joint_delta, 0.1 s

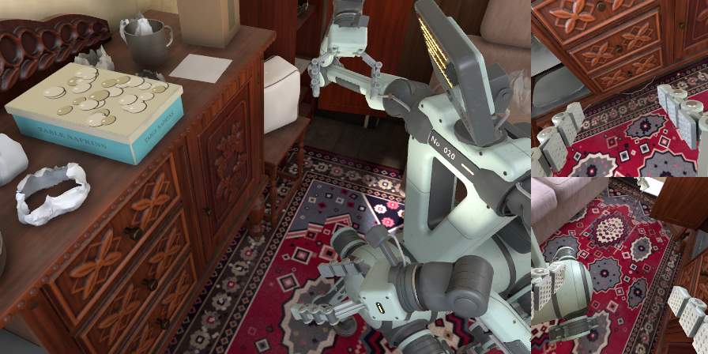R joints 21 73 50 138 -41 94 5, 266 -210 978, 35 69 -63, 90 -43 3, 116. L joints 50 63 -22 128 -92 72 -3, 523 159 886, 54 -60 -59, -80 -59 -14, 90. Torso joints 166. Camera 737 487 1487, -27 -69 -67, -93 37 0

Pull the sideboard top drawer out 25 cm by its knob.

R500499500500500501499500 L541415431464410504554494
